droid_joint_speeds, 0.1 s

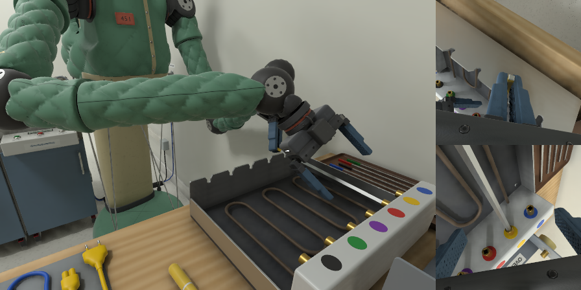R joints 59 26 -65 84 -140 51 -101, 1002 -20 108, 66 35 -66, 15 80 58, 110. L joints 25 5 -18 104 32 -90 28, 818 19 86, 40 -49 -77, 11 86 -49, 5. Torso joints 714. Camera 1136 -480 326, -67 63 -38, 68 73 2

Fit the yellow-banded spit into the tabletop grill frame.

[0.00, 0.00, 0.00, 0.00, 0.00, 0.00, 0.00, 0.00, -0.04, 0.00, 0.00, -0.01, -0.01, 0.12, -0.06, 1.00, 0.000]
